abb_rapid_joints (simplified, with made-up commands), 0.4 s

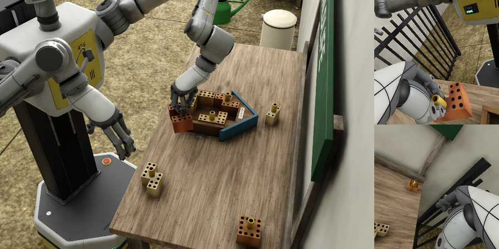R joints 88 77 -43 114 -94 97 -123, 516 -225 311, 0 0 -100, 100 0 0, 104, tips 9 -10 133, 25 112 135, 7 113 135, -11 113 131. L joints 109 66 -92 116 144 -56 -58, 500 104 169, 0 0 -100, 39 92 0, 11, tips 16 -37 135, 25 -65 136, 7 -63 136, -11 -40 66. Torso joints 619. Camera 1049 -650 994, -42 58 -70, 82 58 -1
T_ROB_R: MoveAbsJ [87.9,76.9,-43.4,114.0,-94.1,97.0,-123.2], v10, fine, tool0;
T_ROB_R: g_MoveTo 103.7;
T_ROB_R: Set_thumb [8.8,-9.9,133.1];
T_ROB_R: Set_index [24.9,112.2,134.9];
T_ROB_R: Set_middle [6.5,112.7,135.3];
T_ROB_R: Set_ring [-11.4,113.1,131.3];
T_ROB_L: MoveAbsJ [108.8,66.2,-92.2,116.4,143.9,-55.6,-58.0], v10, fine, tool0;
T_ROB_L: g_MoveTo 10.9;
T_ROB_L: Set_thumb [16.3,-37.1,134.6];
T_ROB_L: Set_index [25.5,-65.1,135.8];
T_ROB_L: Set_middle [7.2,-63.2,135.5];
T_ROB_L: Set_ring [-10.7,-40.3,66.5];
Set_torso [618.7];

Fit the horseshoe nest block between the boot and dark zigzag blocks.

T_ROB_R: MoveAbsJ [88.0,76.8,-43.4,113.9,-94.1,97.1,-123.3], v10, fine, tool0;
T_ROB_L: MoveAbsJ [112.4,74.9,-99.4,120.5,139.5,-48.0,-46.1], v150, fine, tool0;
T_ROB_L: g_MoveTo 0.0;
T_ROB_L: Set_thumb [17.0,-47.9,131.3];
T_ROB_L: Set_index [24.4,-59.5,134.1];
T_ROB_L: Set_middle [6.9,-59.8,134.0];
T_ROB_L: Set_ring [-10.7,-40.0,66.0];
